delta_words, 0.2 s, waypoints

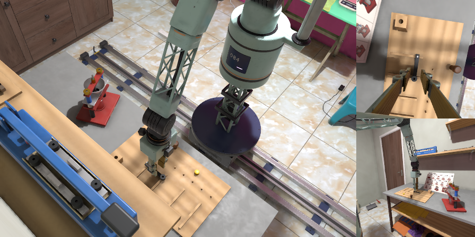R -3 1185 619, 0 100 0, 64 0 76, 38. Camera 1262, 6 80 59, 100 -7 0

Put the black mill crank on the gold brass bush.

R down 21 near 1 tipaway 0
